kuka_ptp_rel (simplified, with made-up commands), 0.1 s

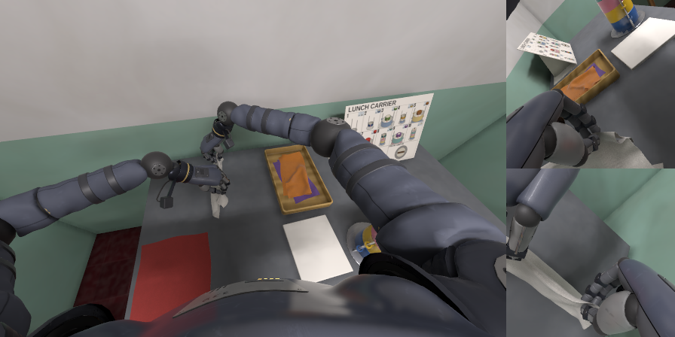R joints 74 6 -88 60 94 -59 -44, 575 70 122, 6 -16 -99, -3 99 -16, 0, tips 15 42 122, 21 55 125, 5 56 124, -12 52 122, -28 54 109. L joints 61 50 -84 114 91 -42 -36, 417 65 134, 4 -15 -99, -4 99 -16, 0, tips 15 -43 122, 21 -56 125, 4 -57 124, -13 -53 122, -28 -55 109. Torso joints 745. Base. Head -9 54. Camera 122 -11 666, 58 -9 -81, -15 -99 0

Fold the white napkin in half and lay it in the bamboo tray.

R: PTP_REL {A1 -0.29, A2 0.36, A3 -0.38, A4 -0.03, A5 -0.37, A6 -0.27, A7 -0.17}
L: PTP_REL {A1 -0.84, A2 -1.06, A3 -0.16, A4 -0.86, A5 -0.52, A6 1.00, A7 -0.25}
